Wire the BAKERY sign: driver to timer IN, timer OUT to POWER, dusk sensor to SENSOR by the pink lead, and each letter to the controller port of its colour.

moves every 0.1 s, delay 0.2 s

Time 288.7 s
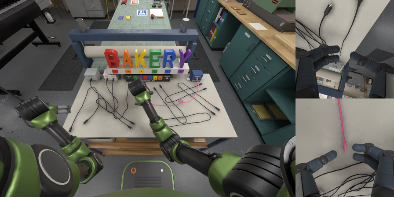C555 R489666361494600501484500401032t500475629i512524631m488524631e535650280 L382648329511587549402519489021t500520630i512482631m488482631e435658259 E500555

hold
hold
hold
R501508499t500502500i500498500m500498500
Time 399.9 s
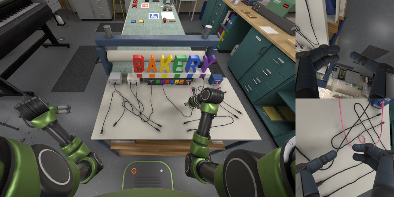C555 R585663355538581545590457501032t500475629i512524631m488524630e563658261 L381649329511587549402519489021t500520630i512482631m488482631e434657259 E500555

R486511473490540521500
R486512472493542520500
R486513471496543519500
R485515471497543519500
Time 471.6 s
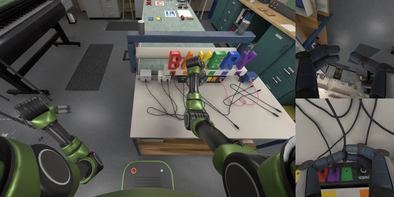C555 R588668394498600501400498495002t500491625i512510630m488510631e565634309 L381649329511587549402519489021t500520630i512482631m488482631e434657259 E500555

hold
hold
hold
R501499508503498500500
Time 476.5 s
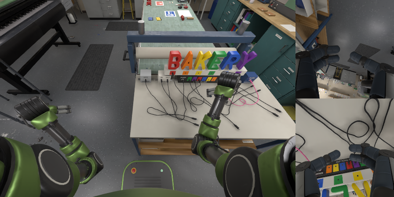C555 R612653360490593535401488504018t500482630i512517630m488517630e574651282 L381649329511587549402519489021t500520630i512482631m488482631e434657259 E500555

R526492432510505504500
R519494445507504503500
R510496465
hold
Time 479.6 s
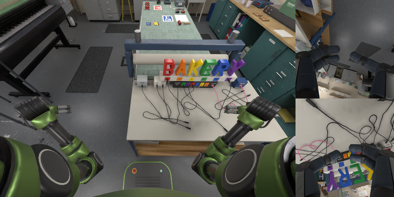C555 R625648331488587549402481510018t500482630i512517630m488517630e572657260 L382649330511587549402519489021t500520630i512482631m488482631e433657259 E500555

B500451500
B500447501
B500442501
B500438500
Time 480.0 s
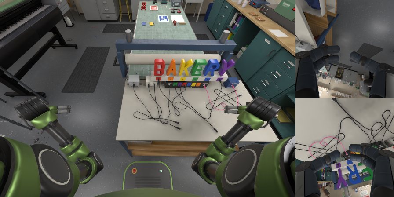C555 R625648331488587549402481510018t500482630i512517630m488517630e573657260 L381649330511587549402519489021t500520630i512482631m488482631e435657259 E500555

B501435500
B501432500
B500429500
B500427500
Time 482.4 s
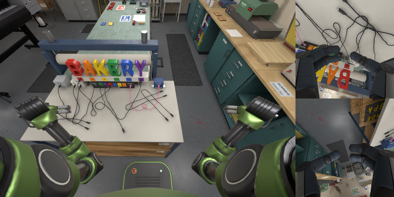C555 R624649331488586549402481510018t500482630i512517630m488517630e571657260 L381649329511587549402519489021t500520630i512482631m488482631e432657259 E500555

B500489500
hold
hold
hold
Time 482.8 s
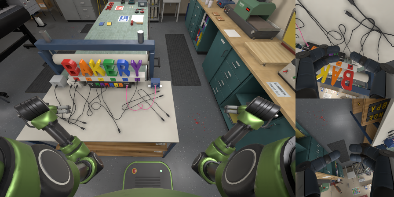C555 R624649331488586549402481510018t500482630i512517630m488517630e572657260 L381649329511587549402519489021t500520630i512482631m488482631e433657259 E500555

hold
hold
hold
L501498499501493496500t500504500i500496500m500496500
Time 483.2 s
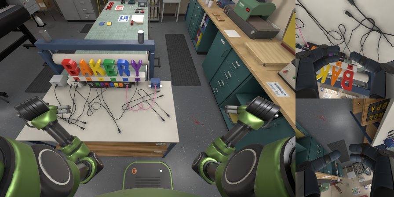C555 R625648331488586549402481510018t500482630i512517630m488517630e573657260 L381649330511587549402519489021t500520630i512482631m488482631e435657259 E500555

L501499499503486492500t500506500i500494500m500494500
L501501498505476486500t500505500
L501505498507468483500
L502508497511462482500
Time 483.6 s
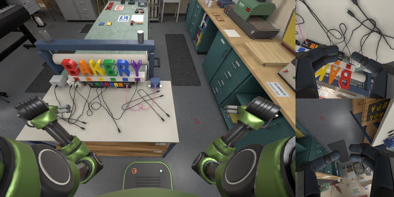C555 R625649331488586549402481510018t500482630i512517630m488517630e573657260 L381648330511585551405524481028t500524630i512478631m488478631e434657260 E500555

L503511498514460483500
L504512497517460484500
L504513497519460483500
L504513498520461482500
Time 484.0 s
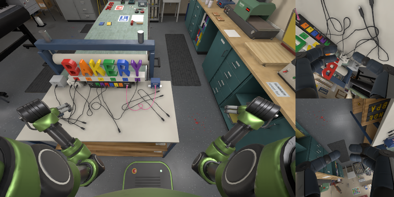C555 R625649331488587549402481510018t500482630i512517630m488517630e573657260 L382651329503577564425544451032t500525630i512476631m488476631e436658257 E500555

L503513498520461481500
L503512498520462479500
L503512498520463477500
L503511498519464476500
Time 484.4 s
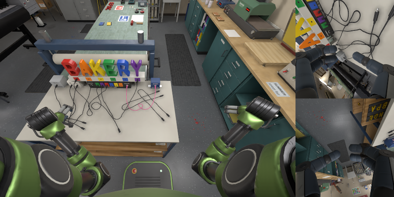C555 R625649331488586549402481510018t500482630i512517630m488517630e573657260 L383655330486562577460568438032t500525630i512476631m488476631e444659249 E500555

L502511498518464474500
L502511499517465472500
L502511499515465471500
L502510500513466470500
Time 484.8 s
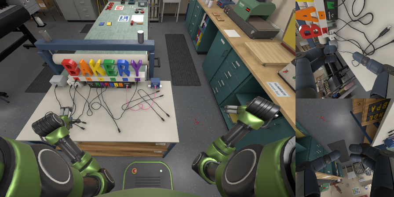C555 R624649332488586549402481510018t500482630i512517630m488517630e573657260 L383658330469551580504585447032t500525630i512476631m488476631e450660242 E500555

L502509500511466469500
L502509500509466467500
L502509500507466466500
L501509500504466466500
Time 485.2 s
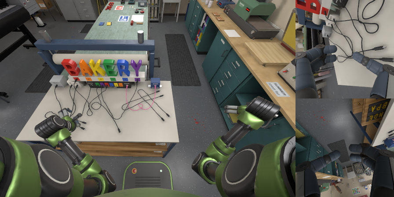C555 R625649332488586549402481510018t500482630i512517630m488517630e573657260 L384661330457552574548582470032t500525630i512476631m488476631e452660240 E500555

L501509500502467466500
L501509500499467466500
L501510500497467466500
L501510501494466467500
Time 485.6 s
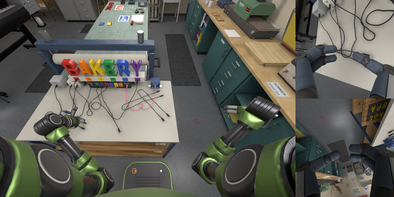C555 R625649332488586549402481510018t500482630i512517630m488517630e573657260 L384665330454565560581559498032t500525630i512476631m488476631e450660243 E500555

L500511501492466468500
L500512501489466469500
L500512501488466470500
L501513501487464472500
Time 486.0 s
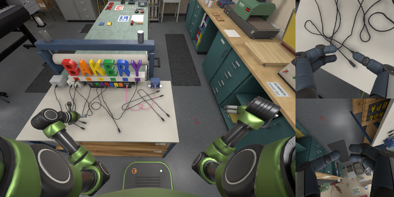C555 R625649331488586549402481510018t500482630i512517630m488517630e573657260 L385669330462584539592528528032t500525630i512476631m488476631e444659249 E500555

L501513501488463474500
L501514501490461476500
L501515501491459478500
L500516500492458480500
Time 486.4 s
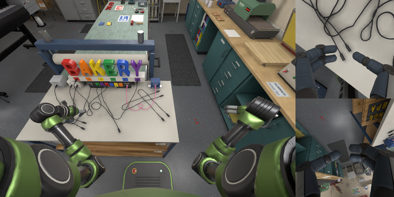C555 R625649331488586549402481510018t500482630i512517630m488517630e573657260 L385673330479597515580507560032t500525630i512476631m488476631e437658256 E500555

L500516500493459482500
L500514500494465485500
L500512500495473489500
L500508500497483493500
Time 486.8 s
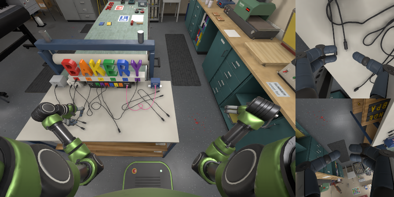C555 R625649331488586549402481510018t500482630i512517630m488517630e573657260 L386679330498600501546500589032t500525630i512476631m488476631e435658258 E500555

hold
hold
hold
hold
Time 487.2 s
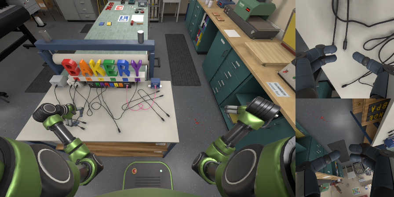C555 R625649331488586549402481510018t500482630i512517630m488517630e573657260 L386681330506600498529500596032t500525630i512476631m488476631e434658258 E500555

R500500499
R500505499e500505500 L500504499e500505500
R500512499e500513500 L500512499e500513500
R500519499e500520501 L500519499e500520500
R500519499e501521501 L500520499e500521500
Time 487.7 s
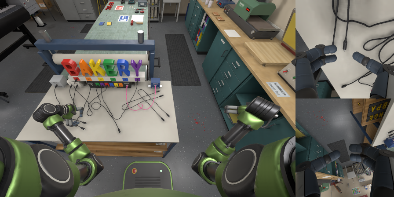C555 R625649331488586549402481510018t500482630i512517630m488517630e573657260 L386681330506600498528500596032t500525630i512476631m488476631e435657258 E500555

R500514499e501515501 L500514499e500515500
hold
R500502499
hold
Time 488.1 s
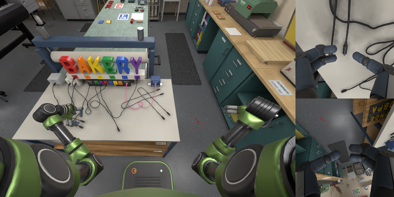C555 R625648331488587549402481510018t500482630i512517630m488517630e573657260 L386681330506600498528500596032t500525630i512476631m488476631e435657258 E500555

hold
L497508501500501500500t500495500i500505500m500505500
L494516503
L494520503t500495500i500505500m500505500
L496518502t500496498i500503499m500503499
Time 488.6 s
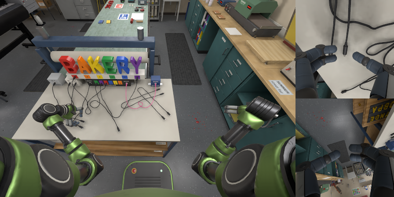C555 R624649331488586549402481510018t500482630i512517630m488517630e573657260 L386682330506600498528500596031t500524630i512477631m488477631e435658258 E500555

L501513499t500499500i500501500m500501500
L505508498i500501500m500501500
L510504496t500500501
L512501495
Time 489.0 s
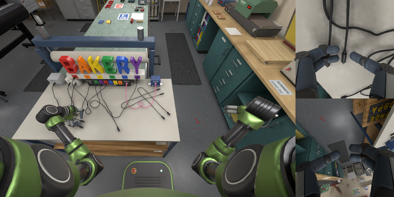C555 R625649331488587549402481510018t500482630i512517630m488517630e573657260 L384687331506600498529500596020t500519629i512481630m488481630e435658258 E500555

L508500496
L502500498
L499500500
hold
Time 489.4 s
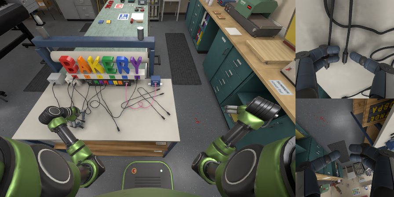C555 R624649331488586549402481510018t500482630i512517630m488517630e573657260 L387688330506600498529500596020t500519630i512482631m488482631e437658256 E500555

hold
hold
hold
hold
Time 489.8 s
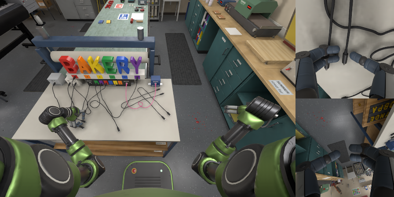C555 R624649331488586549402481510018t500482630i512517630m488517630e573657260 L387689330506600498529500596020t500519630i512482631m488482631e437658256 E500555

L502500499500501500500
L504500499
L505501499
L505502499500501500500
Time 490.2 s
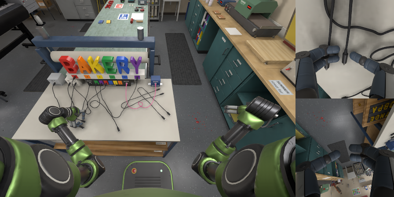C555 R624649331488586549402481510018t500482630i512517630m488517630e573657260 L387689330506600498529500596020t500519630i512482631m488482631e437658256 E500555

L504504498
L503505498
L502507498
L502508497t500501501
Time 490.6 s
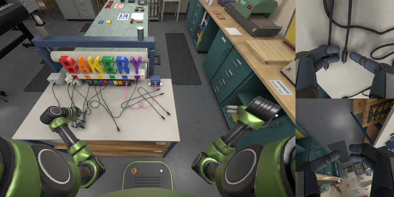C555 R624649331488586549402481510018t500482630i512517630m488517630e573657260 L388689330506600498530500595019t500518629i512482631m488482631e437658256 E500555

hold
Lt500502502
hold
Lt500503502
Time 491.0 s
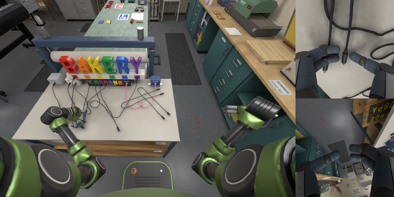C555 R624649332488586549402481510018t500482630i512517630m488517630e572657260 L388689331505600499530500595019t500518628i512482630m488482631e437658255 E500555

Lt500503503
hold
Lt500503503i500499501
hold
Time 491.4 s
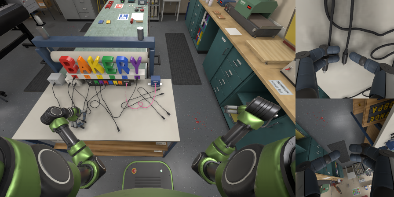C555 R624649332488586549402481510018t500482630i512517630m488517630e572657260 L388689331505600499530499595019t500518628i512482630m488482631e438658255 E500555

Lt500499503i500503501m500504500
Lt500497502i500504501m500505500
hold
Lt500496501i500505500m500505500
Lt500496501i500505500m500505500
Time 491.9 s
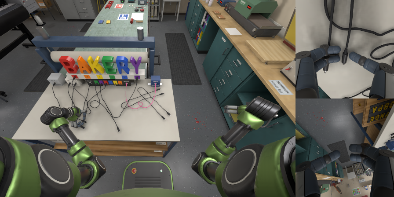C555 R624649332488586549402481510018t500482630i512517630m488517630e572657260 L388689331505600499530499595015t500517629i512484630m488484631e437658255 E500555

Li500505500
Lt500502501i500505500m500499500
Lt500500501i500501500m500501500
Lt500497499i500502499m500503499
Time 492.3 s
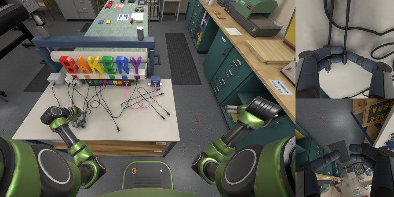C555 R624649332488586549402481510018t500482630i512517630m488517630e572657260 L388689331505600499530500595006t500513628i512489630m488489630e437658255 E500555

L501507498t500494498i500503498m500505498
Li500504498m500505498
hold
Lt500495498
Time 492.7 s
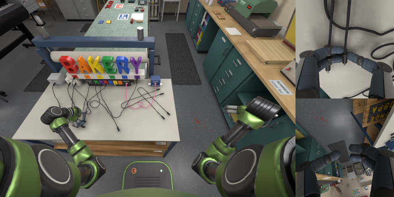C555 R624649332488586549402481510018t500482630i512517630m488517630e572657260 L388689331505600498530500595005t500512628i512490630m488490630e437658255 E500555

hold
hold
L500504498t500496499i500503499m500504499
L500501498t500497499m500503499
L500498499i500502499
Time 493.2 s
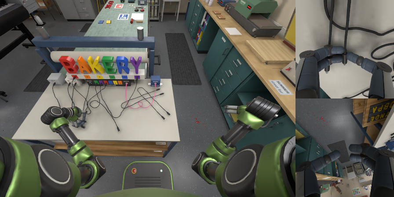C555 R624649332488586549402481510018t500482630i512517630m488517630e572657260 L388689330505600498530500595005t500512627i512490629m488490630e437658255 E500555

L500496499t500497500
Lt500498500m500503499
Li500502499
Lt500497499
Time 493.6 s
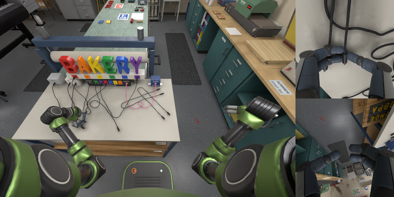C555 R624649331488587549402481510018t500482630i512517630m488517630e573657260 L389689330506600498530500595005t500512628i512490630m488489630e438658255 E500555

hold
hold
Lt500495498i500504499m500504498
Lt500488492i500509495m500510494
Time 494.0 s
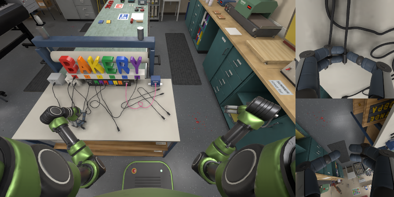C555 R624648331488586549402481510018t500482630i512517630m488517630e573657260 L389688330506600498530500595006t500512629i512490630m488489631e437658255 E500555

Lt500482486i500515491m500516490
Lt500480483i500517489m500518488
Lt500481485m500518489
Lt500485490i500515491m500516491
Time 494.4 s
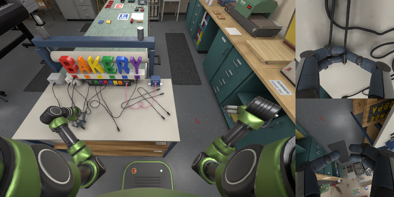C555 R624649331488586549402481510018t500482630i512517630m488517630e573657260 L389688330506600498530500595003t500510627i512491630m488490630e438658255 E500555

Li500514491
Li500515491m500516490
Lt500486491i500513492m500515491
Lt500488493i500512493m500513492
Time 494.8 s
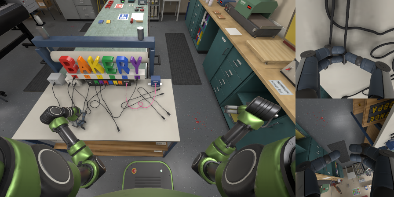C555 R624649331488586549402481510018t500482630i512517630m488517630e573657260 L389688330506600498530500595001t500509626i512491630m488490631e438658255 E500555

Lt500490494i500510494m500511493
Lt500492497i500508496m500509495
Lt500495498i500506496m500507496
Lt500497499i500504497m500505497
Lt500499500i500503498m500503498
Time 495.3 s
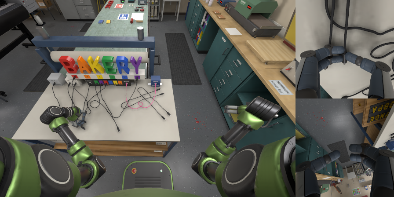C555 R624649331488586549402481510018t500482630i512517630m488517630e573657260 L389688330506600498530500595002t500509626i512491631m488490631e438658255 E500555

Li500503498
Lt500498500
hold
Li500502499
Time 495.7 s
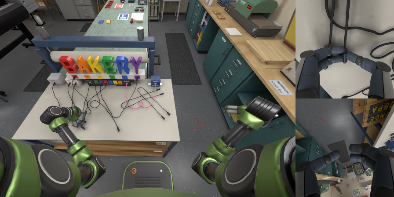C555 R624649331488586549402481510018t500482630i512517630m488517630e573657260 L389688330506600498530500595004t500511628i512491631m488490631e438658255 E500555

hold
hold
hold
L499499499
hold
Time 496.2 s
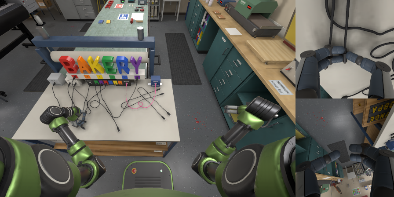C555 R624649331488586549402481510018t500482630i512517630m488517630e573657260 L389688330506600498530500595004t500511629i512491630m488490631e437658255 E500555

hold
hold
hold
Lt500496498i500503499m500504498
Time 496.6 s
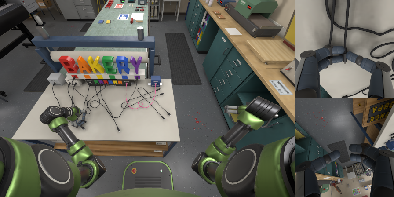C555 R624649331488586549402481510018t500482630i512517630m488517630e573657260 L389688330506600498530500595003t500511629i512491630m488490631e437658256 E500555

Li500504498
Lt500495497m500505497
Lt500495497i500505498m500506497
Lt500494497i500505497
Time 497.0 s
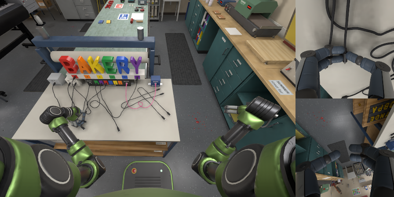C555 R624649331488586549402481510018t500482630i512517630m488517630e573657260 L388688330506600498530500595003t500511628i512491630m488490631e437658256 E500555

Lt500494497
Li500506497m500507497
Lt500493497m500508496
hold
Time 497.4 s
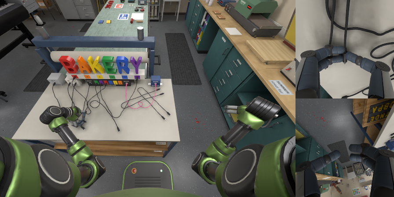C555 R624649331488586549402481510018t500482630i512517630m488517630e573657260 L388688330506600498530500595002t500510628i512491631m488490631e437658256 E500555

Lt500492496i500507496m500509495
hold
Lt500491494i500509495m500510494
hold
hold
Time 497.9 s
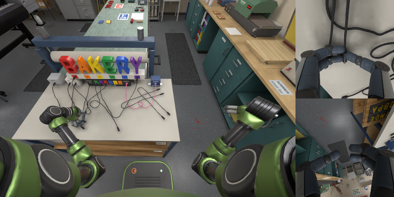C555 R624649331488586549402481510018t500482630i512517630m488517630e573657260 L388688330506600498530500595002t500509628i512491631m488490632e437658256 E500555

Lt500490493i500510494m500511493
hold
hold
Lt500489493i500511493m500513493
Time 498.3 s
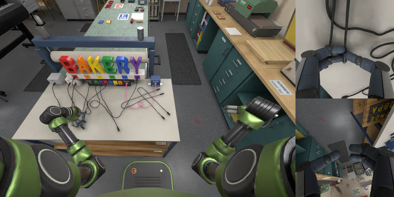C555 R624649331488586549402481510018t500482630i512517630m488517630e573657260 L388688330506600498530500595001t500509628i512491631m488490632e437658256 E500555

hold
Lt500488492m500513492
hold
Lt500487491i500512492m500514491
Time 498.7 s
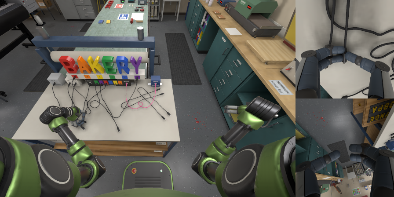C555 R624649331488586549402481510018t500482630i512517630m488517630e573657260 L388688330506600498530500595001t500509627i512491631m488490632e437658256 E500555

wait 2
L500497499t500488492i500511493m500513492
L500494499t500496497i500503496m500505495
L500493500t500506501i500494499m500496498
L500493500t500506502i500495500m500497499
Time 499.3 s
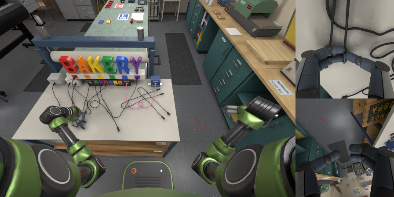C555 R624649331488586549402481510018t500482630i512517630m488517630e573657260 L389688330506600498530500595001t500509627i512491631m488490632e437658256 E500555

L500487500t500515503i500486501m500487500
L500481499t500513502i500487501m500488501
L500482499i500490500
hold
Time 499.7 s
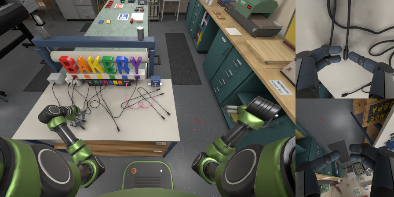C555 R624649331488586549402481510018t500482630i512517630m488517630e573657260 L389685330506600498530500595018t500519629i512483631m488483630e437658256 E500555

hold
L500498499
hold
hold
